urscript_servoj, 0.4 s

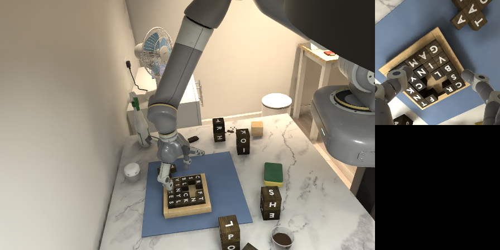R joints -3 48 3 102 -18 36 115, 596 46 88, -2 -4 -100, -37 -93 4, 85, tips 0 -56 176, 30 125 157, 0 53 178, -30 125 157. Torso joints 822. Camera 367 671 721, 22 -81 -54, -98 -18 -12
servoj([-0.0564, 0.8405, 0.0585, 1.7824, -0.3125, 0.6329, 2.0086])
rq_move(112)
set_thumb([0.000, -0.056, 0.176])
set_index([0.030, 0.125, 0.157])
set_middle([0.000, 0.053, 0.178])
set_ring([-0.030, 0.125, 0.157])
set_torso([0.822])

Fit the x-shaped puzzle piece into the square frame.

servoj([-0.0177, 0.9326, -0.0658, 1.5713, -0.1425, 0.7680, 2.2587])
rq_move(110)
set_index([0.030, 0.124, 0.157])
set_middle([0.000, 0.054, 0.178])
set_ring([-0.030, 0.124, 0.158])
